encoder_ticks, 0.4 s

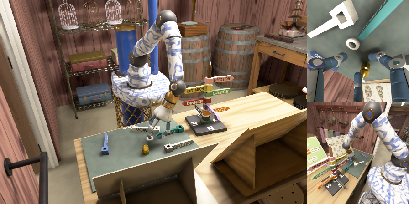R joints -22 40 -21 111 -28 37 22, 488 -90 63, -1 -50 -87, 99 9 -7, 52, tips 0 -34 147, 29 17 147, -30 17 147. Torso joints 589. Base. Camera 1335 -412 731, -82 32 -48, 38 92 -4
1800,2506,1806,3314,1733,2470,2294,52,0,-34,147,29,17,147,-30,17,147,589,0,0,2048

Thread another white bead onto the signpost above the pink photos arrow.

1793,2507,1799,3327,1725,2459,2302,52,0,-34,146,29,17,147,-30,17,147,589,0,0,2048
